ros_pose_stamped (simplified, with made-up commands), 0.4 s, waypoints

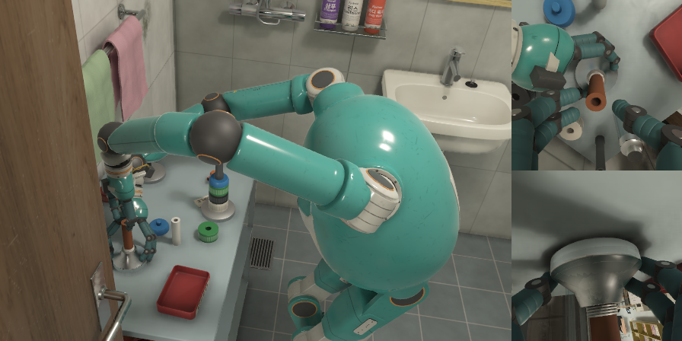R 585 66 781, -2 71 -70, -99 6 8, 73, tips 0 -48 145, 12 48 147, -12 36 146. L 584 67 907, 0 -1 -100, -51 86 -1, 33, tips 0 25 145, 12 -25 146, -12 -25 146. Base. Camera 361 991 1766, -7 -79 -60, -100 4 6
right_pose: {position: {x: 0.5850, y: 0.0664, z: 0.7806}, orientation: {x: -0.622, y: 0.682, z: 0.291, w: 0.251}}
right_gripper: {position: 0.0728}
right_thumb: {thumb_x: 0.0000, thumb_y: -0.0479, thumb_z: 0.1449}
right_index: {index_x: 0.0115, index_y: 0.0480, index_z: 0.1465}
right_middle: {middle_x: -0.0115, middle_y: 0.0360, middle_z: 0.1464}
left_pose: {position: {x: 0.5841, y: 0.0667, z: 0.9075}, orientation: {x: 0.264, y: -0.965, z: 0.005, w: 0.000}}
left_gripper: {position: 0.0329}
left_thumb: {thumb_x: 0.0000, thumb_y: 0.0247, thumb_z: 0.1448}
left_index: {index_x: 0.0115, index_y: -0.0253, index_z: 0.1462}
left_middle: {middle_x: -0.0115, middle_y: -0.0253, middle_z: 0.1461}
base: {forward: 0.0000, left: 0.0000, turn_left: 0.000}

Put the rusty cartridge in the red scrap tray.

right_pose: {position: {x: 0.5851, y: 0.0660, z: 0.7778}, orientation: {x: -0.624, y: 0.682, z: 0.287, w: 0.250}}
right_gripper: {position: 0.0581}
right_thumb: {thumb_x: 0.0000, thumb_y: -0.0110, thumb_z: 0.1378}
right_index: {index_x: 0.0115, index_y: 0.0179, index_z: 0.1425}
right_middle: {middle_x: -0.0115, middle_y: 0.0061, middle_z: 0.1385}
left_pose: {position: {x: 0.5838, y: 0.0677, z: 0.8743}, orientation: {x: 0.264, y: -0.965, z: 0.005, w: 0.001}}
left_gripper: {position: 0.0237}
left_thumb: {thumb_x: 0.0000, thumb_y: 0.0195, thumb_z: 0.1458}
left_index: {index_x: 0.0115, index_y: -0.0210, index_z: 0.1471}
left_middle: {middle_x: -0.0115, middle_y: -0.0210, middle_z: 0.1471}
base: {forward: -0.0001, left: 0.0002, turn_left: 0.000}
